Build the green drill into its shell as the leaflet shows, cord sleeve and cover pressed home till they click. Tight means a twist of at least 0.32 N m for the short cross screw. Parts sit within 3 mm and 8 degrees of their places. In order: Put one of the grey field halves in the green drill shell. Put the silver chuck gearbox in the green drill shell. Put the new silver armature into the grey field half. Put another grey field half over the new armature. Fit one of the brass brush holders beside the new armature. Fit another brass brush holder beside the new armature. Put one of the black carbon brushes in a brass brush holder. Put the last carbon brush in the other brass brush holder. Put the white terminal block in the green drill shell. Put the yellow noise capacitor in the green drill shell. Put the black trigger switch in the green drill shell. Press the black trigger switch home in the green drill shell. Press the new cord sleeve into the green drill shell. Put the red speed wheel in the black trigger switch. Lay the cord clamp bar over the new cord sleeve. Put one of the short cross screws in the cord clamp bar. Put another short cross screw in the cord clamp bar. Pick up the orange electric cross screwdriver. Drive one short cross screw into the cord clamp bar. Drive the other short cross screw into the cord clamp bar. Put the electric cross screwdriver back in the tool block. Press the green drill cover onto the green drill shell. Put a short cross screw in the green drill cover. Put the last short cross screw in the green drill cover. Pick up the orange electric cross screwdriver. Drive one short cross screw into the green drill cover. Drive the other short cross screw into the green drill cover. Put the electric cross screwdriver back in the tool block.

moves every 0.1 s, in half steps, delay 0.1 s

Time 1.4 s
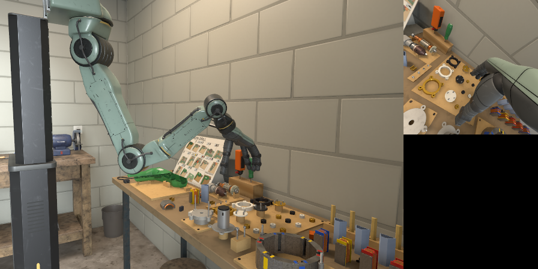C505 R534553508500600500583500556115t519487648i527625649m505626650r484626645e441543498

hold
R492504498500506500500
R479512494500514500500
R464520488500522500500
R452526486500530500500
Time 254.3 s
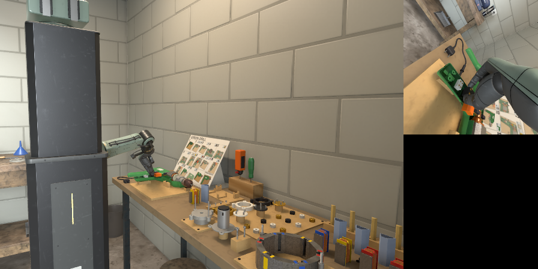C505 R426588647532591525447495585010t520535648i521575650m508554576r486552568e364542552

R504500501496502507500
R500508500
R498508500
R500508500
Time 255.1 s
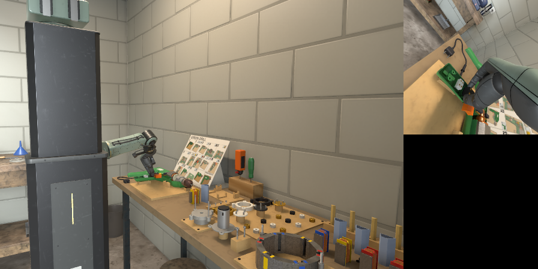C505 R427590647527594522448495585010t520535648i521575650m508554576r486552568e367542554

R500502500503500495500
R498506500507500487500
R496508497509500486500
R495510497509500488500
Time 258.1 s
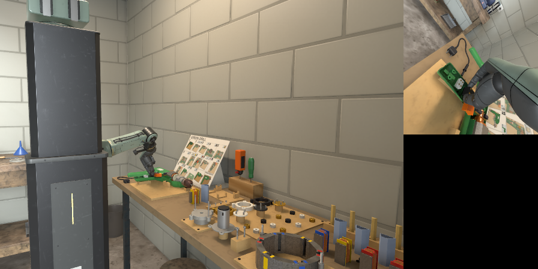C505 R427589647529594516445503584010t520536648i521576650m508554576r486552568e368541556

R501502506
R501502506
R499500506500498498500
R499500504503498496500
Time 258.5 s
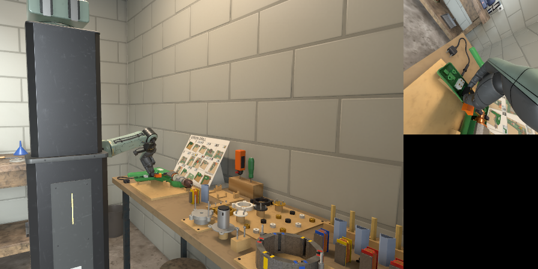C505 R427590647529594516445503584010t520536648i521576650m508554576r486552568e369541557

R498502502506500493500
R498504502508500491500
R498506500508500493500
R498506498509500496500
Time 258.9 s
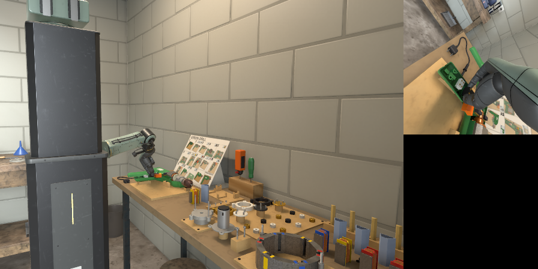C505 R427590647533592519445503583010t520535648i521575650m508554576r486552568e366542555

R500506498513500499500
R500506498512500502500
R500508498510500502500
R500508498508500502500
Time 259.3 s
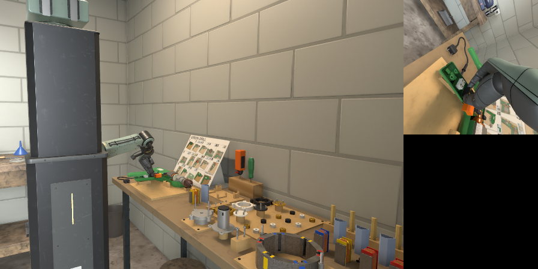C505 R426590647534590526445497583010t519536648i521575650m508554576r486552568e364543552

hold
hold
R502508500500498502500
hold
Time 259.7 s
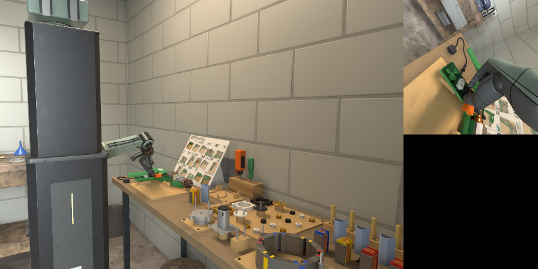C505 R427590647534589529445494584010t519536648i521575650m508554576r486552568e363543551

hold
hold
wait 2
R502506502499498504500
R502504500496496507500
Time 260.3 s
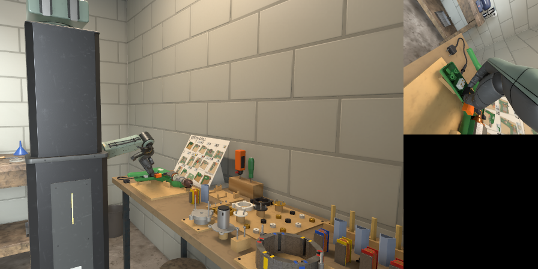C505 R427590646534590528445494583010t519536648i521576650m508554576r486552568e364543551

R504504501496496509500
R504506503496498507500
hold
R504506503
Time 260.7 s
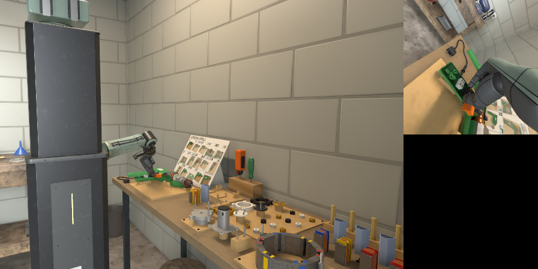C505 R427590647529592526444494583010t520536648i521576650m508554576r486552568e366542553

R504506503500500502500
R504508503
hold
R504508503
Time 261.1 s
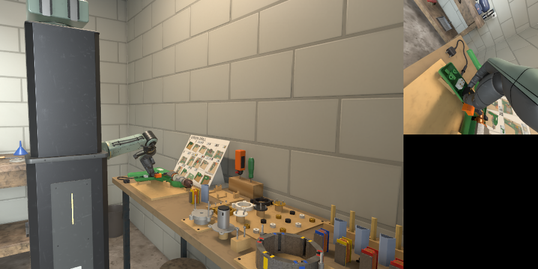C505 R427590647528592526444494583010t520536648i521576650m508554576r486552568e367542554

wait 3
R502506500
hold
R500506502
hold
hold
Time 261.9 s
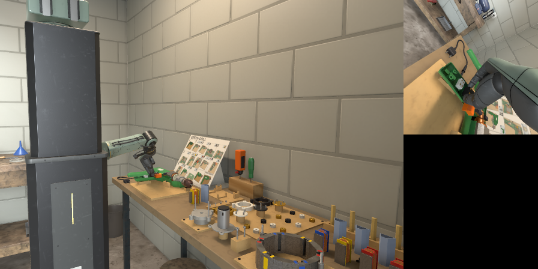C505 R427590647528592526444494583010t519536648i521576650m508554576r486552568e367542554

hold
hold
R500508502
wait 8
R500504500
R500500500
R500498500500502502500
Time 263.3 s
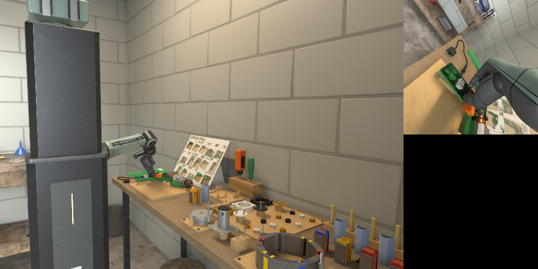C505 R427590647528592526444494583010t519536648i521576650m508554576r486552568e367542554

R498498502500504500500
R498500502
hold
R500502502
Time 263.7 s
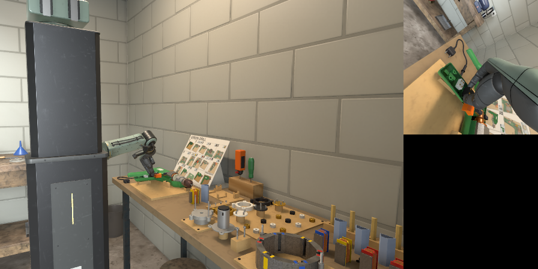C505 R427590647529592525446494584010t520536648i521575650m508554576r486552568e366542553

R500504502
R498506500502500498500
R498506500503500496500
R498508500503500496500
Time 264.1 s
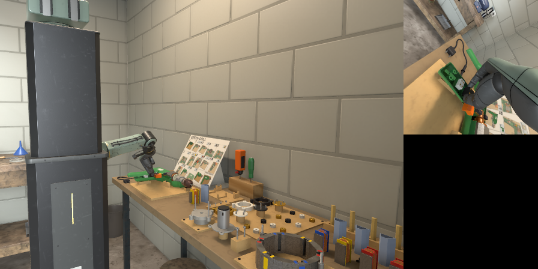C505 R427590647530592526446494584010t519536648i521576650m508554576r486552568e366542553

R498508500503500495500t504518495i503482494
R498508500503500496500
hold
hold
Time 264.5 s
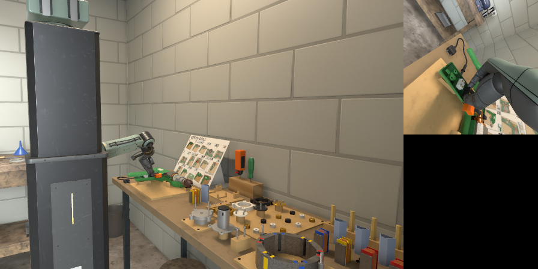C505 R426590647533591527446494584010t519536648i521576650m508554576r486552568e364543551

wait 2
R502502500499500504500
R502498500496500507500
R504496503494500509500
R504496503494500509500
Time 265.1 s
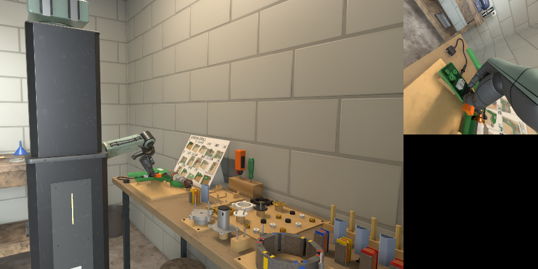C505 R427590647530592526446494584010t520536648i521575650m508554576r486552568e365542552

R500498502
R498498502500502502500
R498498502
hold
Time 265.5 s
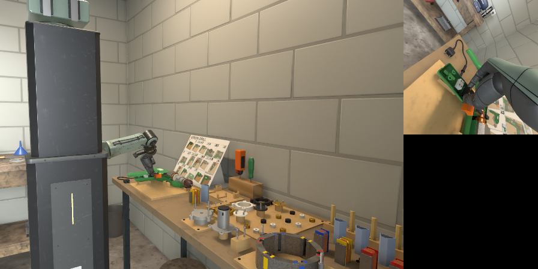C505 R427590647526594523447494584010t520536648i521575650m508554576r486552568e367542554

hold
hold
hold
hold
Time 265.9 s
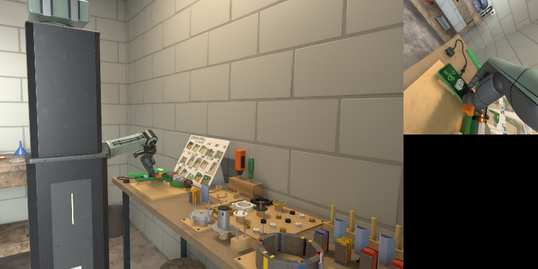C505 R427590647526594523447494585010t520536648i521575650m508554576r486552568e367542554

hold
R498500500502500498500
R498502500503498496500
R498502500505498495500
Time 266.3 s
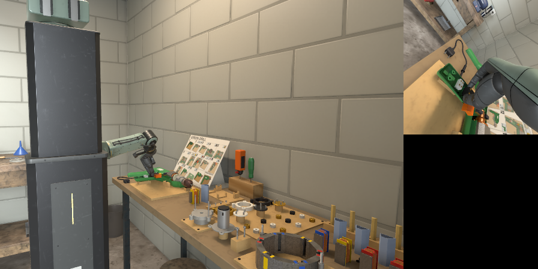C505 R427590647527593523447494584010t520536648i521575650m508554576r486552568e367542554

R496504499505500495500
R496504497503500495500
R498504498503500495500
R498504500
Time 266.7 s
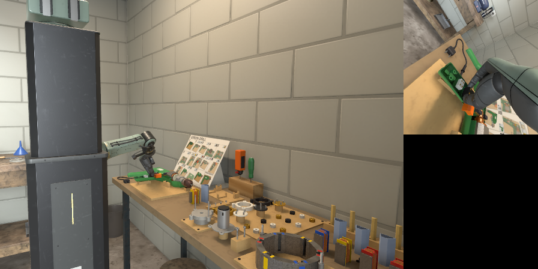C505 R427590647530592526446494584010t520536648i521575650m508554576r486552568e365542552

hold
R500504500
hold
hold
Rt501509498i501491498
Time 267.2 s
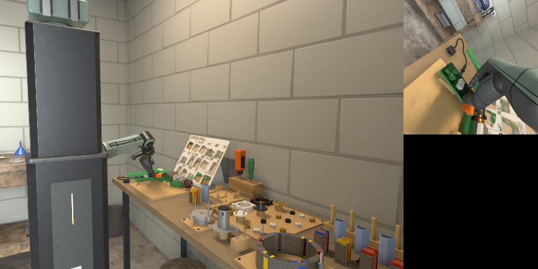C505 R426590647532591527446494584010t520536648i521575650m508554576r486552568e364543552

Rt500501500i500500501
Rt500499500i500501500
hold
Rt501498500i500500499
